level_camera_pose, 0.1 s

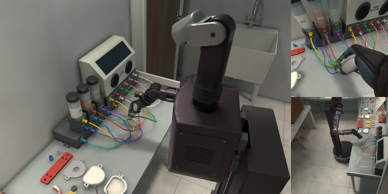R -74 830 889, -41 77 -49, -41 32 85, 3, tips 13 28 104, 13 49 105, 5 38 52, -8 36 47, -18 35 43. Base. Camera 1012, 0 62 79, 100 0 0
R482707472459577451459532585003t500500500i500500500m500500500r500500500l500500500 B500500500

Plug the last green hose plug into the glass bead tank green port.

R478708480454576454473537589000t501514495i502487495l501499501
